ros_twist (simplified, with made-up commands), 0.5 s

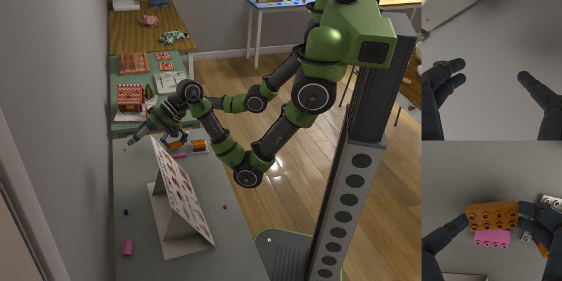R 686 -165 777, 0 0 -100, -70 -71 0, 57, tips 0 -36 137, 12 38 139, -12 38 139. L 617 291 1158, 71 0 -71, 6 100 6, 70, tips 0 44 145, 12 -43 146, -12 -43 146. Base. Camera 115 1151 1843, 23 -78 -59, -96 -28 0

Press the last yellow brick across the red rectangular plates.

right_twist: {linear: {x: -0.107, y: -0.065, z: 0.123}, angular: {x: 0.00, y: -0.01, z: -0.33}}
right_gripper: {position: 0.042}
right_thumb: {thumb_x: 0.000, thumb_y: 0.000, thumb_z: 0.000}
right_index: {index_x: 0.000, index_y: 0.000, index_z: 0.000}
right_middle: {middle_x: 0.000, middle_y: 0.000, middle_z: 0.000}
left_twist: {linear: {x: 0.000, y: 0.000, z: 0.000}, angular: {x: 0.00, y: 0.00, z: 0.00}}
left_gripper: {position: 0.071}
left_thumb: {thumb_x: 0.000, thumb_y: 0.000, thumb_z: 0.000}
left_index: {index_x: 0.000, index_y: 0.000, index_z: 0.000}
left_middle: {middle_x: 0.000, middle_y: 0.000, middle_z: 0.000}
cmd_vel: {linear: {x: 0.000, y: 0.000}, angular: {z: 0.000}}
